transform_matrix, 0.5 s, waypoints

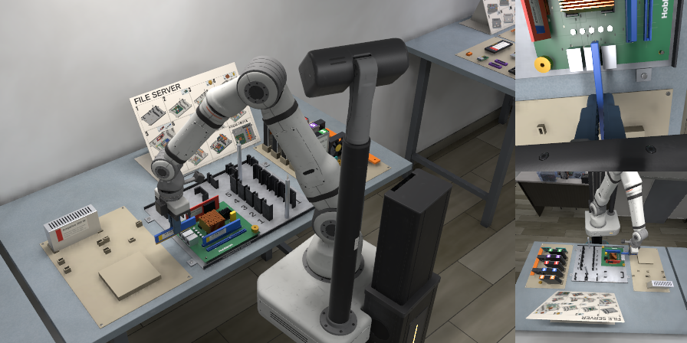R 450 224 85, 0 0 -100, -99 12 0, 5. Base. Camera -610 945 1208, 57 -57 -59, -71 -70 -1
matrix: -0.124 -0.992 0.001 0.450 -0.992 0.124 0.005 0.224 -0.005 0.000 -1.000 0.085; gripper: 0.005
base: 0.000 0.000 0.000

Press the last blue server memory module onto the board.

matrix: -0.119 -0.993 -0.002 0.381 -0.993 0.119 0.000 0.128 0.000 0.002 -1.000 0.081; gripper: 0.003
